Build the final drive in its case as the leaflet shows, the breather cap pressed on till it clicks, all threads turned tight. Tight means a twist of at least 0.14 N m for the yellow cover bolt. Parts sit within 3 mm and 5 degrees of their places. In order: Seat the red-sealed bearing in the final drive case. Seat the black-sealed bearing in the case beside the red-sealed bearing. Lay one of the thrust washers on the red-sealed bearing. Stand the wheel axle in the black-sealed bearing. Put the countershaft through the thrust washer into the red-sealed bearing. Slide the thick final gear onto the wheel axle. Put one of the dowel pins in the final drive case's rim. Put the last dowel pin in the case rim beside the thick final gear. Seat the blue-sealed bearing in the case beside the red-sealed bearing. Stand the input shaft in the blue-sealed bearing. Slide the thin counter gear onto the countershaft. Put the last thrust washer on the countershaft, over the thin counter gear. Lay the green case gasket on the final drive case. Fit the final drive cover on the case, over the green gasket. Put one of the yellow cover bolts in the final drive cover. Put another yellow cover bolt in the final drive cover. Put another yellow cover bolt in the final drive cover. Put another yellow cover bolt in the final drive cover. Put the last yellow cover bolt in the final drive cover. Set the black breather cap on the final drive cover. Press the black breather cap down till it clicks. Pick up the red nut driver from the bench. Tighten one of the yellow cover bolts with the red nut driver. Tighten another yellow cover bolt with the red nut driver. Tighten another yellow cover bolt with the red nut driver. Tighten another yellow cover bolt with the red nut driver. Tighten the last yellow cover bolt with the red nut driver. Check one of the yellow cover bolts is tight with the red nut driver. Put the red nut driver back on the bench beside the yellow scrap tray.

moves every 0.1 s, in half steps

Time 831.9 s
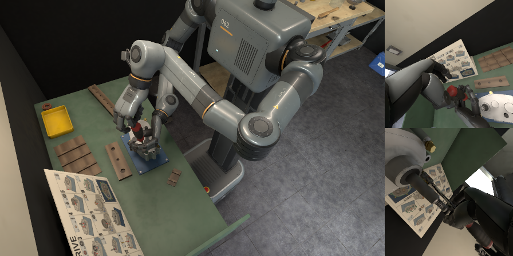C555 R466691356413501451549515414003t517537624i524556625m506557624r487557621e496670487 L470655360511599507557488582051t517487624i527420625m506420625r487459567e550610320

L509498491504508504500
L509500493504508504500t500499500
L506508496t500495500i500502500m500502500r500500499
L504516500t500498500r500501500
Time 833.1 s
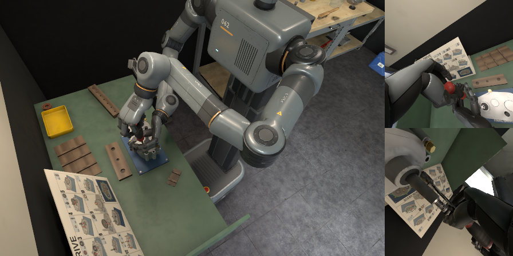C555 R466691356413501451549515414003t517537624i524556625m506557624r487557621e496670487 L472662359509599509560488579037t517479623i526425625m506425624r487459565e554614318

Lt500496500i500502500m500502500r500500499
Lt500502500i500501500r500500501
Lt500499500i500502500m500503500r500500501
Lt500497500i500505500m500505500
L502500500m500505500
Li500505500m500505500
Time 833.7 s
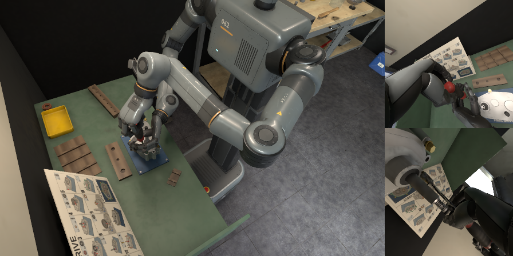C555 R466691356413501451549515414003t517537624i524556625m506557624r487557621e496670487 L472662359509599509560488579029t517476623i526430625m506430625r487460567e554614318

Lt500497500i500505500m500505500
Lt500497500i500505500m500505500
Lt500497500i500505500m500505500
Lt500496500i500505500m500505500
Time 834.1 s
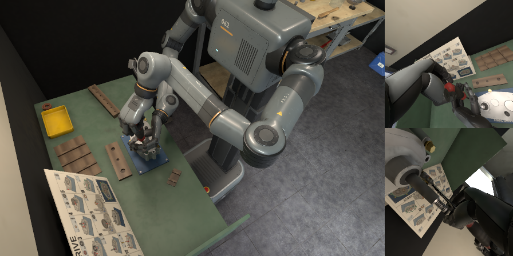C555 R466691356413501451549515414003t517537624i524556625m506557624r487557621e496670487 L472662359509599509560488579021t517473623i525436625m506435625r487460567e554614317

Li500505500m500506500
Lt500495500i499505500m500506500
Li499506500m500507499
Lt499494500i499506500m500508499
